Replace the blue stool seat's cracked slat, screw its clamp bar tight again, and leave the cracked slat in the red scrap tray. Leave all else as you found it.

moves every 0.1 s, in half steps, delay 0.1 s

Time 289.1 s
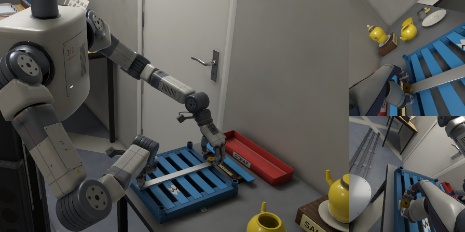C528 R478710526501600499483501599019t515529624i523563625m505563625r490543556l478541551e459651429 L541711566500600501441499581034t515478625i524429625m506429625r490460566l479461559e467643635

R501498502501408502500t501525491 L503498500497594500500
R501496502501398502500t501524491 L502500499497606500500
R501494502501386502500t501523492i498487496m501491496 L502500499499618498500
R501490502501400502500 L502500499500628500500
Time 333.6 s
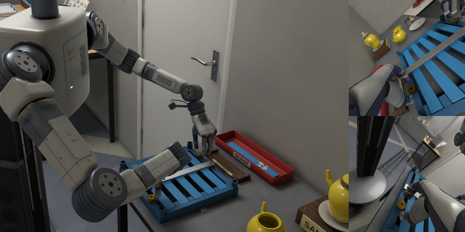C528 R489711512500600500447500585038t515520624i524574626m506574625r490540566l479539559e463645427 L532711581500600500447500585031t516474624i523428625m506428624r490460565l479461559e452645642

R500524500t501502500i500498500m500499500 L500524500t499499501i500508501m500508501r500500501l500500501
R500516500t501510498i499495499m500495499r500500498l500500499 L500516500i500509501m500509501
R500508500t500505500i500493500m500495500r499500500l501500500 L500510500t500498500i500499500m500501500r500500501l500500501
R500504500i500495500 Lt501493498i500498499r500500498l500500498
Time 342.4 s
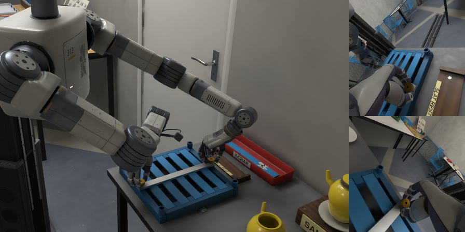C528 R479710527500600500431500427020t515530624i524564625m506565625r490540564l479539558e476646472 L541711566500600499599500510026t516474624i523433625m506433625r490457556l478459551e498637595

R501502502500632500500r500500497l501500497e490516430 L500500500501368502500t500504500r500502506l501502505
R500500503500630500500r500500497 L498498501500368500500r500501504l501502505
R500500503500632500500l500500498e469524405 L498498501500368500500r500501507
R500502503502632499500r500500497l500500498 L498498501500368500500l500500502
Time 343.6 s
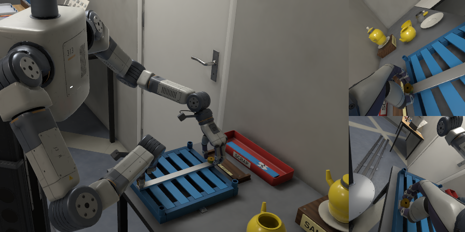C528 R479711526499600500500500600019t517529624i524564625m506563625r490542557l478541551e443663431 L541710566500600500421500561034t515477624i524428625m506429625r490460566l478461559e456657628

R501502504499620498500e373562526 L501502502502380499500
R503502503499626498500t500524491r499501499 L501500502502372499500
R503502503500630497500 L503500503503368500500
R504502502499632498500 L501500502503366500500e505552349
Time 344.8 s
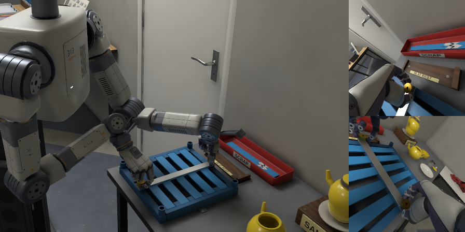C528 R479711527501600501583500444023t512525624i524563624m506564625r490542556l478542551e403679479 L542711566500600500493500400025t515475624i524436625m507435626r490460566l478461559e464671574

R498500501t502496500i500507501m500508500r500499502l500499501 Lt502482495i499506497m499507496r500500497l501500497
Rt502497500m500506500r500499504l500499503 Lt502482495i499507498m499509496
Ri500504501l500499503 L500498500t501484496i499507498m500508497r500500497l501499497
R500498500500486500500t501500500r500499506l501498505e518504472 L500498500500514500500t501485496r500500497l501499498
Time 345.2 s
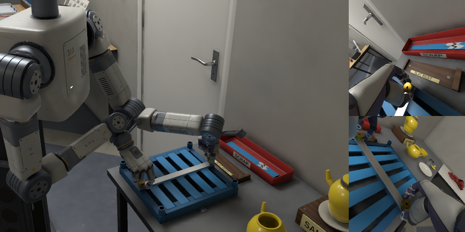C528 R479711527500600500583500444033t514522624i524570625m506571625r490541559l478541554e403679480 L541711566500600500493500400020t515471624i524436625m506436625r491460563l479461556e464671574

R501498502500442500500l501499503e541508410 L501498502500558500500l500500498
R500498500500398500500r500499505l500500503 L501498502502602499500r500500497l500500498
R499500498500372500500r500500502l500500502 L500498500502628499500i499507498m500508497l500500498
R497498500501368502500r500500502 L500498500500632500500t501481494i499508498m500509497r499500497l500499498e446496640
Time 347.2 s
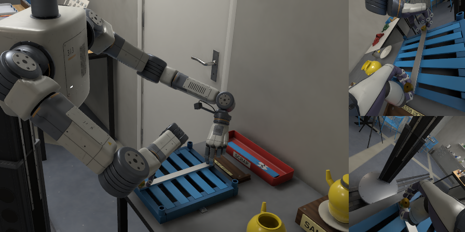C528 R479711527500600501401500514034t515522624i524571625m506571625r490540566l479539559e476644454 L541711566501600500550500587019t516471624i523437625m506436625r490458556l478458551e485643616

R500500500499366498500e514492603 L502498499500634500500
R502500499499368498500t500504500i500495500m500495500e501502588 L500498497501634502500
R500500500499368498500t500503500i500499500m500494500e493510572 L500498497503634500500
R500500500499388498500t501508498i499496499m500496499r500500499e493506551 L500498497503614500500t500488497i499506499m500506498
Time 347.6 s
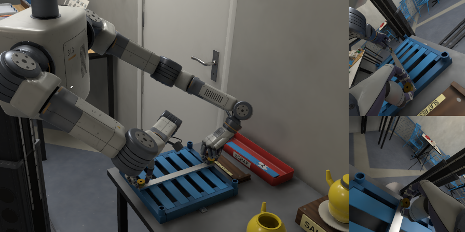C528 R479711527500600501425500434023t515528625i524567626m506567626r490540566l479539559e478643471 L541711566500600499598500519019t515471624i524437625m506436625r490457556l478458551e497638598

R498500501499426498500t502518494i499492497m500493496r500500497l500500498 L500498497501574502500t500499500i500501500m500501500
R501500502499488498500t502527490i498487496m500489494 L500498500501512502500t500502500i500498500m500498500
R502500499499556498500t501523492i499489497m500490496r500500497l501500497 L502500499501444502500t500503500i500496500m500496500
R502500499500606500500t500517495i499492498m500493498r500500497 L500500500501396502500t499505500i500494500m500494500r500501502l500501501e477512553
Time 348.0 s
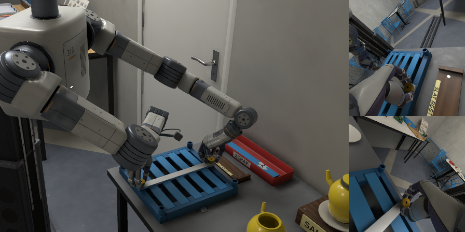C528 R479711527500600500438500421019t514531624i524565625m506566625r490540563l479539557e477644473 L541711566500600499600500501024t516474624i524434625m506434625r490457556l478458551e498637594

R499500498500628500500t502516495m500492497r500500497l501501498e484524438 L500500500501374502500i499493500m500494500r500502503l500502504
R498500501500632500500t504519493i498491497m499490496r500500497l500500498 L498498501500370500500i499497500m500497500r500503504l501503504
R498498501500634500500t505521492i498490497m499489496r500500497l500500498 L498498501500366500500r500501506l501501505
R498500501501632502500t504520493l500500498e454538403 L498498501500366500500r500501505
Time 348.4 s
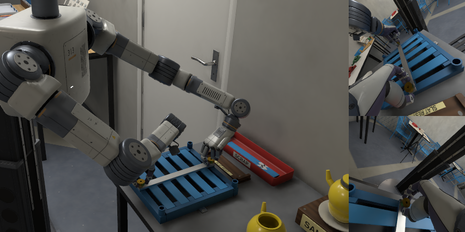C528 R479711526500600499400500495019t515531624i524565625m506566625r490540560l479540554e472650460 L542711566500600500566500575034t515477624i523429625m506429625r490460561l479461555e489641611

R498500501503630500500t502517494i498491497m500492497r500501497l500501498 L498498501500368500500r500500504l500500503
R498498501502628499500t501516495i498492498m500493498l500501498 L498500501499370498500
R500498503500620500500t501518494i498491497m500493497 L498500501499378498500r500500502l500500502
R500500503500614500500t502521493i498490497m500492497r500501499l500501499 L497500500499386498500
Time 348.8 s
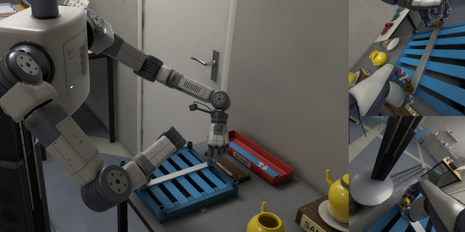C528 R479711526500600499429500570019t515530624i524565625m506565625r490541557l478541552e460657442 L542711566500600501488499599034t515478624i523429625m506429625r490460565l478461558e473645628

R501500504500604500500t502523492i498489497m500491496 L499498498499396498500
R501498504502596499500t502525491i498488497m500490496r499502499 L499500498499404498500e445514525
R501498504502592499500 L499500498499406498500
R501498504502596499500 L500502500499404498500
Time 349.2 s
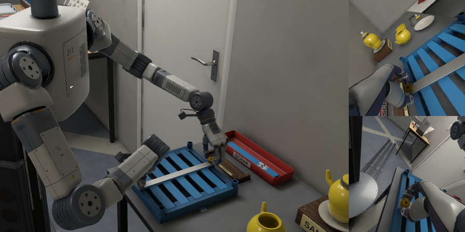C528 R479711526499600500486500599019t515530624i524565625m506564624r490542556l478542551e445662432 L541711566500600501430499572034t515478624i523429625m506429625r490460566l478460559e463647634

R501500504500598497500 L500500500499402498500
R502500506499606498500 L500500500500394500500
R502500506499618498500e366564559 L501502502500380500500
R502498506499630498500 L501502502501370502500
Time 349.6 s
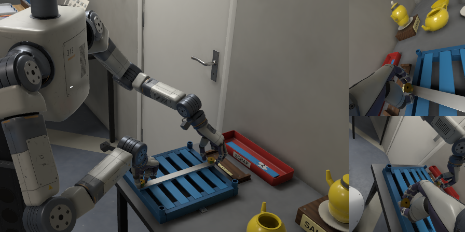C528 R478711526499600500552501585019t515530624i524564625m506564624r490543556l478542551e426671435 L541711566500600500401500512034t515478624i523429625m506429625r490460566l478460559e454660624

R504498505499632498500i498491497m500492497 L501502502501366502500
R505500503499634498500 L501502502501366502500
R505500503497634497500t504524491m500492497e387516664 L502502499501364502500
R505500503496636498500e421500667 L499502498503366503500t500496500i500504500m501505500
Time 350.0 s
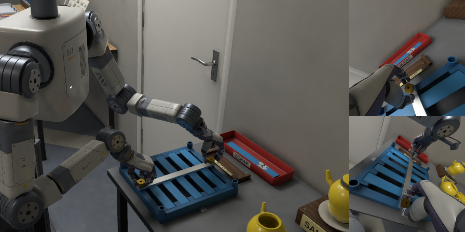C528 R478711527499600502599501516019t514530624i524563625m506564625r490543556l478542551e400679461 L542710567501600499427500432034t515478624i523429625m506429625r490460566l478460559e455672598

R504500502496634501500e489496632 L500502497503366503500
R504498502497612500500t502512497i499496499m500496499e536498585 L499502496503390503500t500496500i500504500m500505500
R504498502496570498500t500499500i500499500m500499500e546502539 L500502494503430503500t500501500i500504500m500505500
R504498502497532500500t500498500i500502500m500502500 L499502496501468504500i500504500
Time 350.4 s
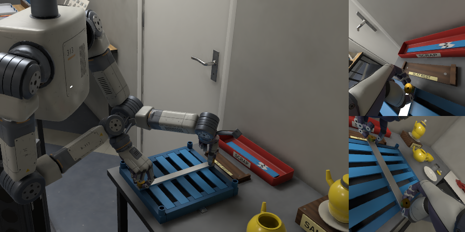C528 R479711527500600501585500448021t513528624i524563625m506565625r490543556l478542551e401678479 L541711566501600500489500401026t514475624i523434625m506435625r490460566l478460559e463671577

Rt501497500i500505500m500504500 Lt501499500i500499500m500501500
Rt502495500i500508500m500507500r500499502l500499501 L499500498t501490498i500502499m500503498r500500499l501500499
R500500500t503495500i500506500m500505500r501497503l500499503 Lt502481495i499506498m499508496r500500497l500500498
Rt502497500r500498506 Lt502479494i499509498m499509496l501500497
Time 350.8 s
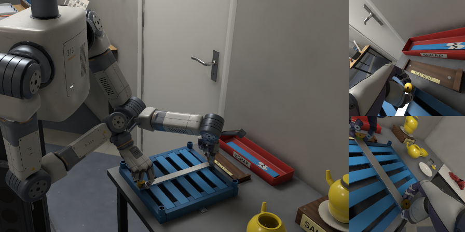C528 R479711527500600501583500444033t514522625i524570625m506571625r490541558l478541552e403678480 L541711566500600500494500400021t515472624i523436625m506437625r490460565l479460558e464670575

R500500500500492500500t501500500r500499504l501499506e513504481 L502500499500508500500t501485496i499506498m500507497r500500497
R500500500500452500500r500500503e539508420 L501498502500548500500t501484496i499507498m500509497r500500497l501499498
R500500500499406498500r500500502l500500503e555506367 L501500502499594498500r500500497l500500498
R500500497500376500500r500500502l500500502 L501500502500624497500t502483495i499508498r500500497l500500498e443510627
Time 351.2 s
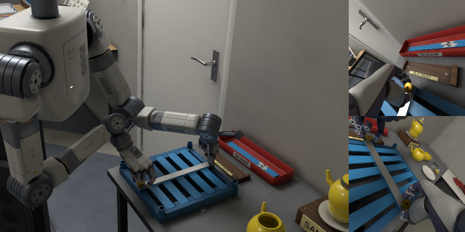C528 R479711527500600500595500469034t515522625i524571625m506571625r490540563l478540558e408680467 L541711566500600500467500406020t515472624i523437624m506437625r490460561l479460555e460672582

R498500501500368500500r500500502e558480351 L500500500500632497500t502479493m500509496r500500497l500500498
R500500503500366500500r500500502 L500500500500634500500t502477492i499509497m500510496l500499498
R500500503500368500500r500500502l501499501 L500500500500634500500t502476492r500499498l500499498
R502498499501368502500 L502500499500634500500t502477492m499511495l500499498e491438644
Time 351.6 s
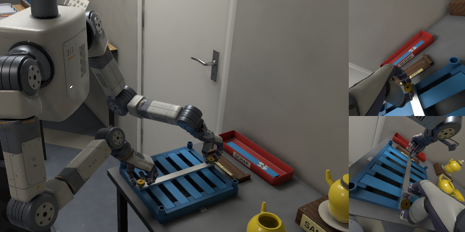C528 R479711527500600499585500552034t515522625i524571625m506571625r490540565l478539559e421674441 L541711566500600501407500464020t515472624i524437625m506437625r491460558l479459553e453669609

R502498499503368503500 L499500498499632498500r499499498
R503498497503374503500 L500498500497626500500
R502500499503382500500 L500498500496618501500
R502498499503392500500 L500498500497608500500i498510497r500498499
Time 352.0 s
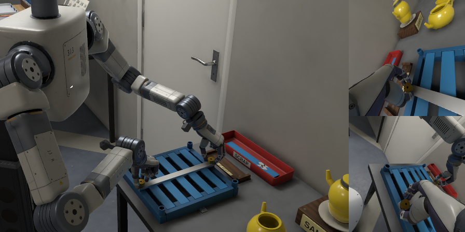C528 R479711527500600499521501598034t515522625i524571625m506571625r490540566l479539560e446659427 L541711566500600501410499544019t515471624i524437625m505437625r490459556l478459551e458654631

R502498499501402502500 L500498500497596500500
R503498500501408502500 L500498500497590500500
R500500500501408502500 L500498500497590500500
R500500503501406502500 L500498500497596500500
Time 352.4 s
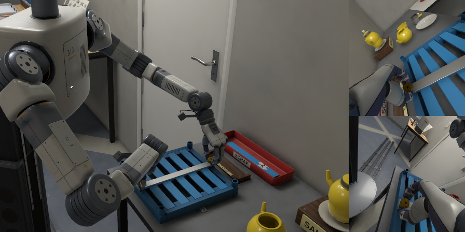C528 R479711526501600500460501592034t515522625i524571625m506571625r490540566l479539560e462650431 L541711566500600501452500587019t516471624i523436625m505437625r490457556l478459551e467644634

R500498503501402502500 L500498500499600498500t500478493
R501500502500390500500 L500500500500610500500
R500500500500378500500 L500500500500622500500
R500500500500370500500 L502500499500632500500
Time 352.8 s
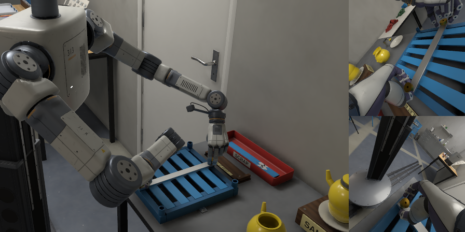C528 R479711527500600500410500544034t515522625i524571625m506571625r490540566l479539560e473645446 L541711566500600500519500598019t516471624i523436625m505437625r490457556l478459551e479644624

R500500500498368501500t500505500i500496500m500496500 L500500500500634500500
R500500500499366498500e525482610 L500500500500634500500
R500500500499366498500t500505500i500496500m500496500e505500598 L499500498500634500500
R500500500499366498500t500505500i500496500m500496500e492510580 L499500498502634499500
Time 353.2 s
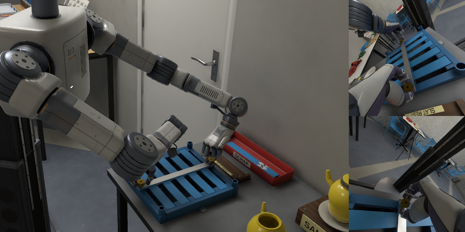C528 R479711527500600501408500461026t515527625i524568625m506567625r490540566l479539560e479642466 L541711566500600499587500549019t516471624i523436625m505437625r490457556l478459551e494639604

R500500500499372498500t500504500i500496500m500496500e491510563 L500500500503630500500t499482494i499509497m500508497
R501500502499406498500t499500500i500496500m500501500 L500500500503596500500t499493498i500504499m500503499
R501500502499452498500t500508497i499497499m500497498l500500499 Lt500501500i500499500m500499500
R501500502499524498500t501518494i498493498m500492497r500500497l500500497 L500500500503478500500t500503500i500497500m500497500
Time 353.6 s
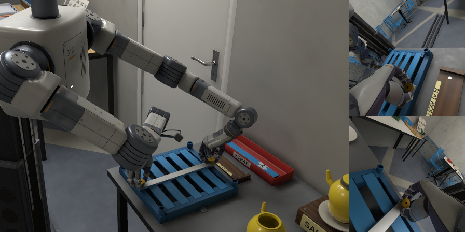C528 R479711527500600500449500414022t515528625i524565625m506567625r490540566l479539560e478643474 L541711566500600499599500488022t516472624i523435625m505436625r490457556l478459551e499636593

R501500502500584500500t501519494i498492498m500490497l501500497 L500500500502418499500t500504500i500495500m500495500e487510540
R500500500500620500500t501516495i499492498m500491497r500500497e480532446 L500502500500380500500t500505500i500494500m500493500r500502503l500501503
R500500500500632500500m499490497r500500497l501501497e482526429 L500500500500368500500t500504500m501495500r500502506
R498500501500634500500 L498500501498366501500i500498500r500502506l501503504
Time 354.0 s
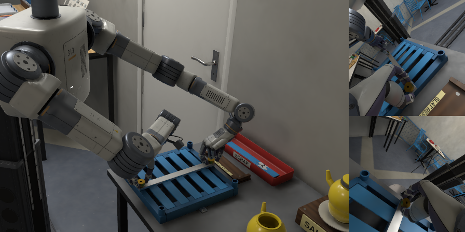C528 R479711526500600500407500463020t515531624i524565625m506566625r490540562l479539556e475647466 L542711566500600500587500550033t516477624i523429625m506429625r490459559l478460553e495639604

R498500501500632500500t502516495r500500497l500500498 L500498503500366500500r500500502l501501505
R498500501502632499500r500501497l500500498 L498500501500366500500r500500502
R500500503502630499500t502518494i498491497m500491496l500500498e437538398 L498498501500368500500r500500502e406514603
R500500503502624499500t502521493i498489497m500490496r500501498l500501498 L498500501497374500500r500501503l500500502
